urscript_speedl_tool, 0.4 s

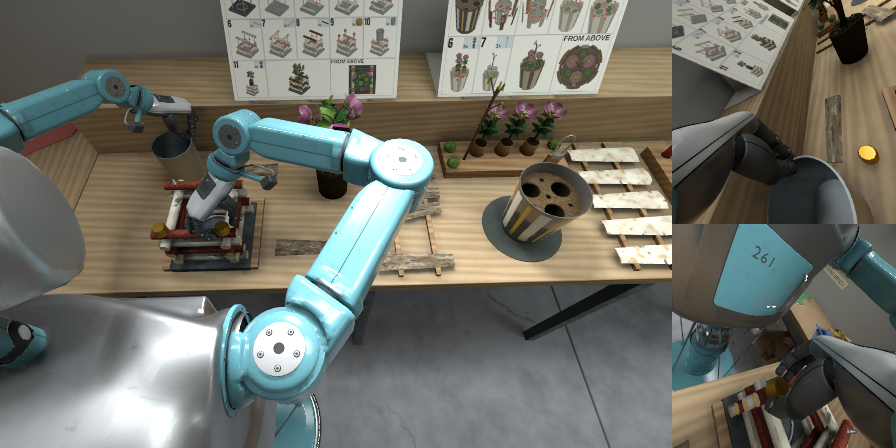R -243 623 365, 0 100 0, -82 0 -57, 34, tips 15 22 125, 24 71 125, 6 71 125. L -390 665 671, 0 100 0, -75 0 -66, 0, tips 14 -40 124, 21 -50 125, 2 -51 124. Base. Camera 787, 0 86 51, 100 1 0

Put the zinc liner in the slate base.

speedl(in_tool([0.004, 0.002, 0.000, 0.01, -0.01, -1.99]), a=5) # right
rq_move(170) # right
set_thumb([0.002, 0.008, 0.000]) # right
set_index([0.001, -0.005, 0.000]) # right
set_middle([0.002, -0.005, 0.000]) # right
speedl(in_tool([0.000, 0.000, 0.000, 0.00, 0.00, 0.00]), a=5) # left
rq_move(255) # left
set_thumb([0.000, 0.000, 0.000]) # left
set_index([0.000, 0.000, 0.000]) # left
set_middle([0.000, 0.000, 0.000]) # left
set_base([0.000, 0.000, 0.000])
